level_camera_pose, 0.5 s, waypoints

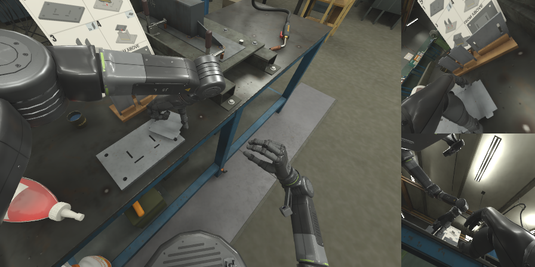R 162 449 251, -87 0 50, 0 -100 0, 36, tips 15 21 125, 24 72 125, 6 72 125, -10 40 66, -22 39 59. L -90 423 346, -10 99 -10, 93 5 -37, 96, tips 15 9 124, 24 -103 125, 6 -104 125, -10 -40 66, -21 -39 59. Base. Head -8 42. Camera 450, 2 82 57, 100 -2 0
R540612313413500550500400500036t500500500i500500500m500500500r500500500l500500500 L478606337490599490593505463096t500500500i500500500m500500500r500500500l500500500 B500500500 E500500

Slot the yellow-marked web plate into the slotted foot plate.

Ri500501500m500501500r500500501 L477607336490599490593505463095r500499499l501500499
